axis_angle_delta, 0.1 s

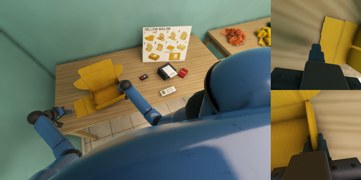R 555 -119 36, 52 2 -85, 5 -100 0, 12. L 517 310 35, 28 -40 -87, 5 -90 43, 0. Base. Camera 87 -28 831, 43 -20 -88, -42 -91 0

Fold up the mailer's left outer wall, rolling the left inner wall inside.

right position: 0.0 0.1 -0.5; rotation: 0.23 0.97 -0.01 0.3; gripper: 0.7
left position: 0.1 0.0 0.0; rotation: 0.79 0.55 -0.28 0.2
base: 0.0 0.0 0.0
